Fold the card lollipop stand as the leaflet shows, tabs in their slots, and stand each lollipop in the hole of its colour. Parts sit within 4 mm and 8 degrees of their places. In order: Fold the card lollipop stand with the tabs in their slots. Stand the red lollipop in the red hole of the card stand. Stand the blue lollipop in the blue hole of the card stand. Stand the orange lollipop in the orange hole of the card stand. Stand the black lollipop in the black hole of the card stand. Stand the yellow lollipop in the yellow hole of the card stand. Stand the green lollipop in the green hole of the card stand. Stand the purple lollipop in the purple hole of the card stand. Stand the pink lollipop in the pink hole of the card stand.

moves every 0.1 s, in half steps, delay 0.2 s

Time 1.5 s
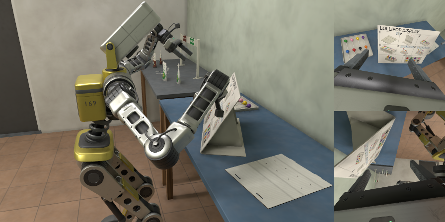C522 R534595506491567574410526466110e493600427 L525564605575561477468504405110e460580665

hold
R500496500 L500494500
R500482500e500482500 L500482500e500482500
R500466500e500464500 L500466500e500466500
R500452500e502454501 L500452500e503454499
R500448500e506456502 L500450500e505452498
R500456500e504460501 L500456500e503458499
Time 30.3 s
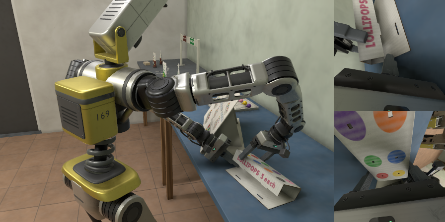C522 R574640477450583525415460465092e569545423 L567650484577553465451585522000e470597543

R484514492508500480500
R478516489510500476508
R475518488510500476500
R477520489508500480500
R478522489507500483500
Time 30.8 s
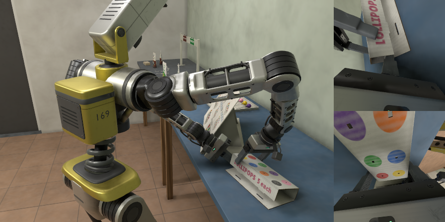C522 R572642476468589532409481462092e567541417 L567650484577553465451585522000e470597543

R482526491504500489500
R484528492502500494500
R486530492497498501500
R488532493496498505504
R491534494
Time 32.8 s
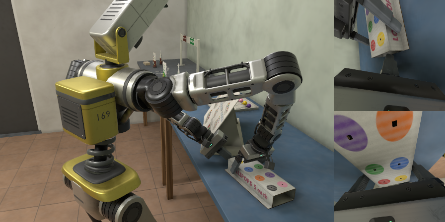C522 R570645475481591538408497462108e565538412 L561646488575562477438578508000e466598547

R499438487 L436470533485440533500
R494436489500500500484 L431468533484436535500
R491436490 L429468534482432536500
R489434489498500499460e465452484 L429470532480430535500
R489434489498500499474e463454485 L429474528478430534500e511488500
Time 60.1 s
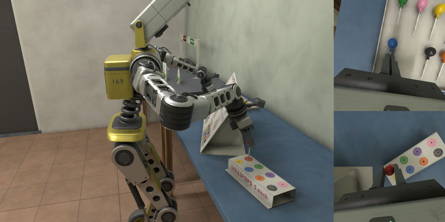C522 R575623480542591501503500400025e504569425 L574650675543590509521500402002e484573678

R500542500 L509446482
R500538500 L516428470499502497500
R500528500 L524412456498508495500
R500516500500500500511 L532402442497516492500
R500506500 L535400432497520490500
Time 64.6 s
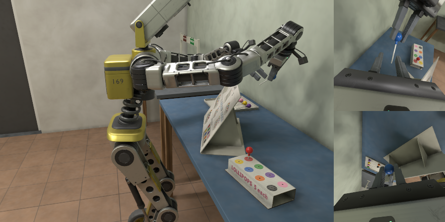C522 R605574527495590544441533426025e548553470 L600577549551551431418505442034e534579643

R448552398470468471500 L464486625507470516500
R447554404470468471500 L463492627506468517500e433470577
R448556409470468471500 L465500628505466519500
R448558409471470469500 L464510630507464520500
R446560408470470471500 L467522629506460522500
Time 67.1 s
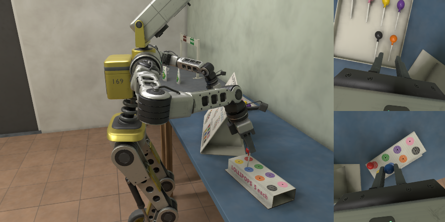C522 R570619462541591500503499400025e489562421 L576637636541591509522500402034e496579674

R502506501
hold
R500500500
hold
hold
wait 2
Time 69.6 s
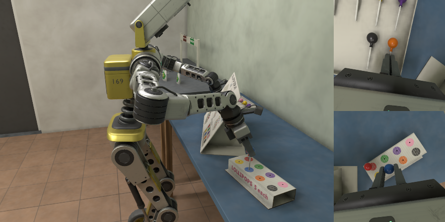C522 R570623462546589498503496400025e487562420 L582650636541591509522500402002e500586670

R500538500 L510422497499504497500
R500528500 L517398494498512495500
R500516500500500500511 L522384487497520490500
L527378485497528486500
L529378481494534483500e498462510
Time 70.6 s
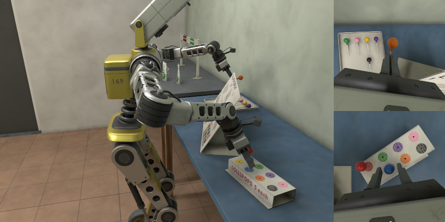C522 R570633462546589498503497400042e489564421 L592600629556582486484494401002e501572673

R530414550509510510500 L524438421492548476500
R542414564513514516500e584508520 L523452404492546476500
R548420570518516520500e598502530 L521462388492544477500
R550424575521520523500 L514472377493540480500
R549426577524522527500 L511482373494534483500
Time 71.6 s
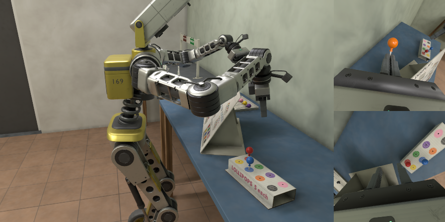C522 R589595492518597516474521406042e526563438 L603576576552555434421503439002e525577656

R553430583527524525500 L502510380498508495500
R555432584525522525500 L501510404499504497500e534496440
R555436584523522524500 L499508431
R547450578518520520500 L500504468
R532468571514514514500 L499502491
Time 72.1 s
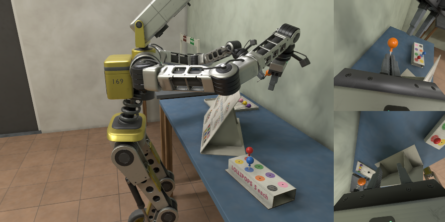C522 R604574517497591541444532423042e547551469 L604579543548551428415507448002e539579635

R510502556508508507500
R491528544504504501491
R486534529
R488524519
R494512510
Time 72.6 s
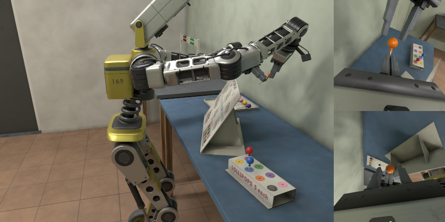C522 R607572533492587549435533432033e550551479 L603579540548551428415507448002e539579634

R499504504500500500488 L500500500
hold
hold
hold
L500498500500500500532
hold
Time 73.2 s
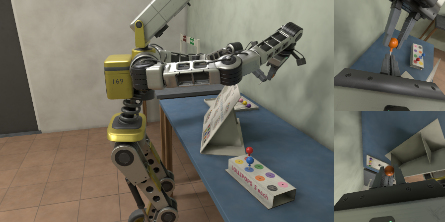C522 R606574535493587549435533432025e550553479 L603579540548551428415507448002e539579634

hold
hold
R501496486497498497500 L490498513501496503500
R502492458494494493500 L474490539502490505500
R494498429487488489500 L457482567503484508500
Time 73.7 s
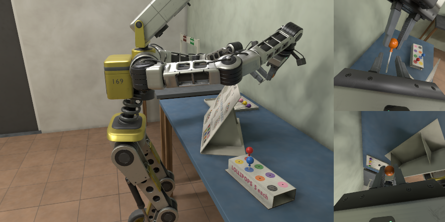C522 R606575535492587549435533432025e550553479 L603579540548551429415506447034e539579634

R480516404481482482500 L441482591505478510500
R469534393476478478500 L432488602503474514500
R463544391475476475500 L428496607504470517500
R462548395473474475500 L431506610506468517500
R461548397472474474500 L435514612505466519500
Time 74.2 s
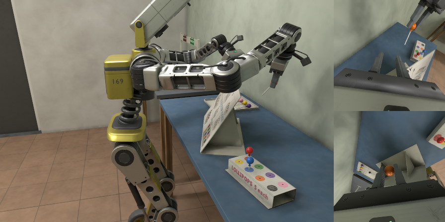C522 R602579513501594534451530418025e545554463 L589575561556557440426501432034e530576650

R460550398472474474500 L440526614506462522500
R462550401473474475500 L447540619508458523500
R462550401473476475500 L456552618508458523500
R462552401475476475500 L465562615508456523500
R461554403476478478500 L474574610508456524500
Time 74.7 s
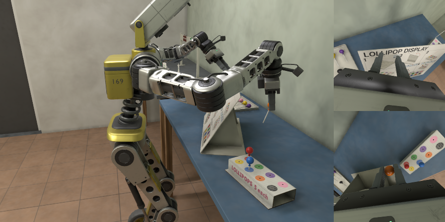C522 R591593482522597510481515403025e523562436 L572583595561572467458494409034e506571671

R462556406479482481500 L484582606506458522500
R460558409486486486500 L492588602507462520500
R459562413492492493500 L499592596507464520500
R465562426 L505596590506468517500
R474556445498500499500 L512598589505470515500
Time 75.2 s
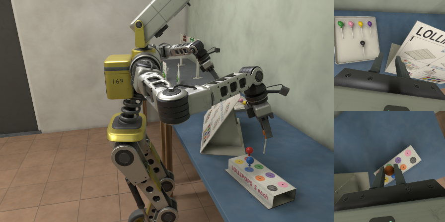C522 R581607459536593500497501400025e502564424 L568603621554584491492495400034e490569677

R485544466 L516600586506474513500
R493532484 L518600580504476512500e506514496
R498520495 L518586563503482510500e510514495
L515562543
L509538521502498501500
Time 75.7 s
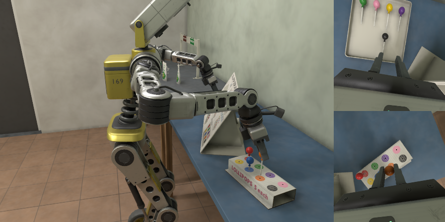C522 R577620448537593499498500400025e490562421 L572631645542591507519499402034e487572677

L505514509
L502502501
hold
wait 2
R500504500 L515528500500498500492
R500508500 L530554501500496500500
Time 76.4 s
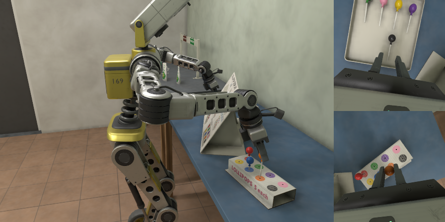C522 R576620448537593499498500400025e490562421 L573636647542591508520500402034e488573677

R502508501 L531560504
R502506501 L524548505
R500508500 L514532503
R500512500 L508516501
hold
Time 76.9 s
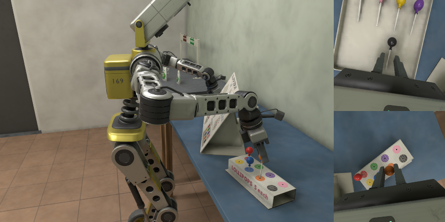C522 R577621448537593499498500400025e490563421 L579648648541591509522500402026e493580674

hold
L500500500
L500500500500500500474
hold
hold
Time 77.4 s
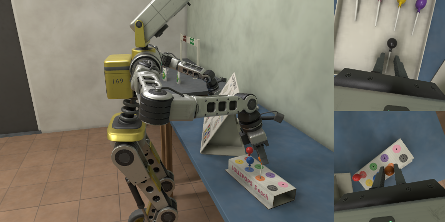C522 R577623449537593499498500400025e491563421 L580650648541591509522500402026e494581673

hold
hold
hold
R498518499 L500484500
R498536499 L503466497
R500542500 L506442490
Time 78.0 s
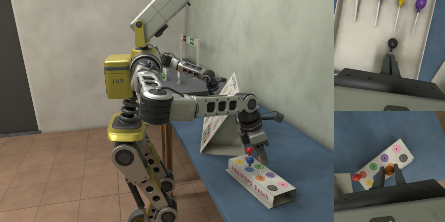C522 R577623448537593499498500400025e491563421 L580650648541591509522500402002e494581673

R500538500 L510422480
R499528502 L517402472499506497500
R500516500501500498511 L523390464498512493500
R500508500 L526386456497516490500
R500502500500500500500 L530386452497520490500
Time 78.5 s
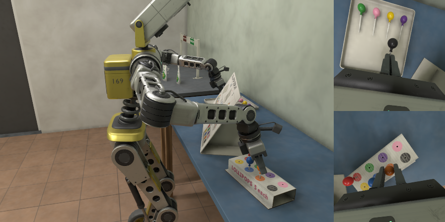C522 R576632449537593499498500400028e492564421 L583629643543590508519499402002e496577674

L534388447495522490500e536480491
R500496500500500500506 L535392443496524488500
R500478506 L538396437495528485500
R502454516 L539398429494532483500
R513428537505504504500 L542404422495536481500
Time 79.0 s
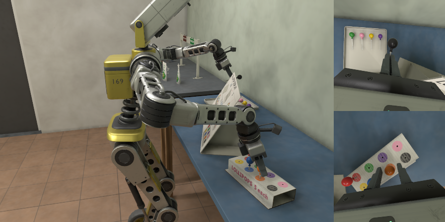C522 R576631449537593499498500400042e491564421 L592596627554584493495495400002e507572671

R525414562509508510500e552496510 L541412411493540480500
R536414579514512514500e577500522 L539428401492544477500
R541418587517516517500 L535440395492548476500
R540424591520518521500 L527458388492548476500
R543426592522520521500 L520472379492546476500
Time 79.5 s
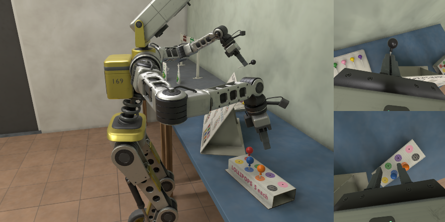C522 R583610466528596505488509401042e506564426 L603575603561572466457494410002e521570662

R543428594523522524500 L513490374492544476500
R544430597525524525500 L506502371492542477500
R544430597527524525500 L499512373493538480500
R544430597527524525500 L494518373494534483500
R545432599525524525500 L491524376495528485500
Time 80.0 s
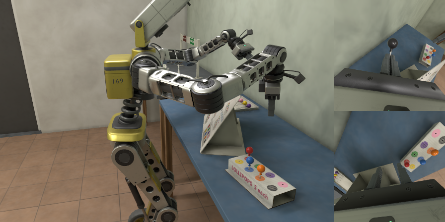C522 R595590491509597523465525410042e531561443 L606572569555556438424502435002e532575649

R547432600524524522500 L489530382495522490500
R547434600524522522500 L490526406498512495500
R545436597522520520500 L492520432
R537450592518516515500 L494510465
R524470580513512511500
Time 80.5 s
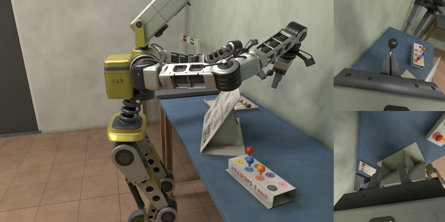C522 R606572518495590543441532426042e547551470 L604579541548550428415507448002e539580634

R506502562506508507500
R491528546504504501491
R486534529
R488524519
R493512512 L500500500
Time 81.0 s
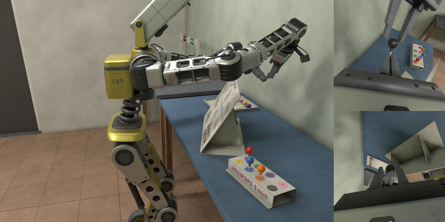C522 R607573534492587549435533432033e550551479 L603579540548551428415506448002e539581633

R498504506500500500489
hold
hold
hold
R500500500500500500496 L500500500501500498532
hold
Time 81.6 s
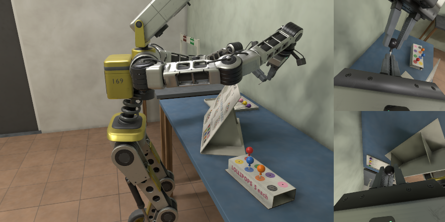C522 R606574535492587549435533432025e550553479 L603579540548551428415506448002e539581633

hold
hold
R500498483497498497500 L495496517499496502500
R503492454492494493500 L488490547500490504500
R497498419487490489500 L486486580503484510500
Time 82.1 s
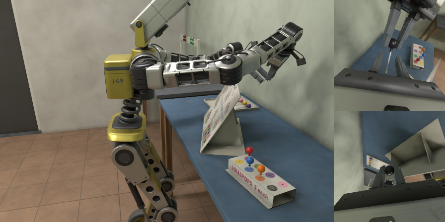C522 R606574535492587549435533432025e550552478 L603579540548550429415507447034e538581634

R486516393481486484500 L490490608504478512500
R477534379476482480500 L497494623504472512500
R470542379475480477500 L501500629504470512500
R468546380473480476500e444516403 L502504632505470515500
R470548381471480476500 L504510631504468517500
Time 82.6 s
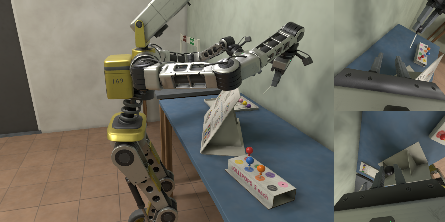C522 R604577513500593536447530421025e545554463 L601577563556556438425502434034e531579648

R469548382471478476500 L506516631504466517500
R468550384471478476500 L506522631506462517500
R468550384473480476500 L507534630507460520500
R467550386475480477500 L504544626507458520500
R469552389476482480500 L502558621507458520500e464490527
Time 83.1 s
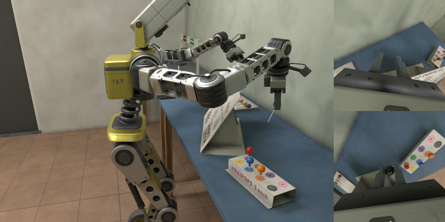C522 R595592478520597511472516405025e523560435 L602581602563568462453495412034e516575664

R468554391479486483500 L500570614507458520500
R467558392484488487500 L500582603506458517500
R466562394490492492500 L498594594506462517500
R469562410495498496500 L498602583506466517500
R476556435499500497500 L495608573505468515500
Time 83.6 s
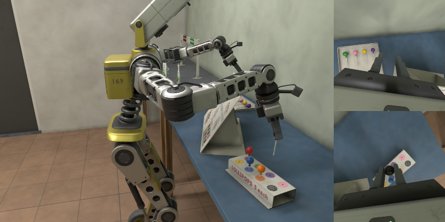C522 R587605451534594497486502401025e503562424 L602597630559580488487495401034e509574669

R486546460 L496612565504470512500
R493534480 L496616559504474512500
R498520493 L498602542503482510500
R501508498 L502574527503490503500
L504540512
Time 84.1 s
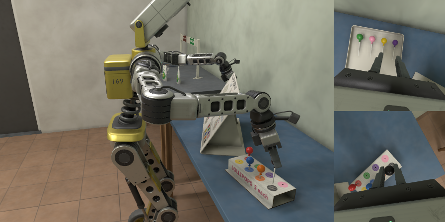C522 R582619435537593496488500401025e492563421 L601629651547588508518499402034e506582668

L502516505
hold
hold
hold
hold
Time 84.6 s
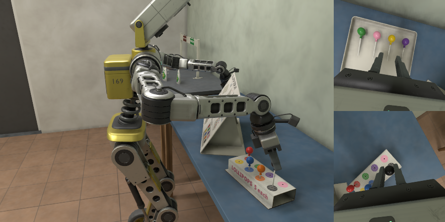C522 R582619435536593496488500401025e492563421 L601637653547588510520500402034e506584668

R499504502 L516526502500498500492
R499508502 L532552506
R499510502 L532560506499498502500
R500508500 L526546506500498500500
R498510499 L516528502
R500512500 L508516501
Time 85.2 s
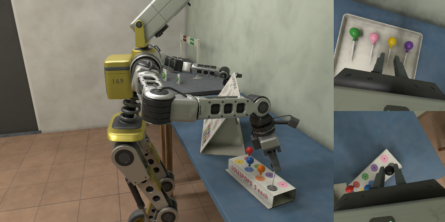C522 R582621435536593496488500401025e492563421 L607647654546588510522500402026e511588663

R500508500
hold
hold
L500500500500500500474
hold
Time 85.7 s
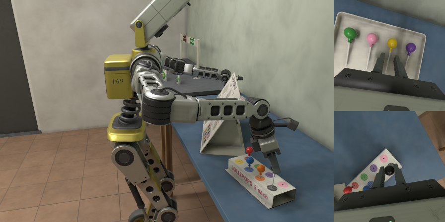C522 R582623435536593496488500401025e492563421 L608650655547588510522500402026e513590661

L500500500
hold
hold
hold
hold
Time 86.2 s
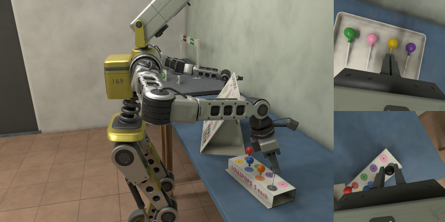C522 R582623435536593496488500401025e492563421 L608650655547588510522500402002e513590661

hold
R500518500 L501484498
R500534500 L504468495
R500542500 L508446486
R500538500 L512430475500502500500
R500528500 L518412460500508496500
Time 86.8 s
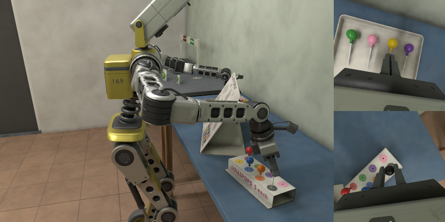C522 R582626435536593496488500401025e492564421 L609646654547588511522500402002e513589661

R499516497500500500511 L523404447497514492500
R500508500 L527402437495520490500
R500502500 L526402433495522490500
L524404428496526488500
R500496500500500500506 L521408424497530486500
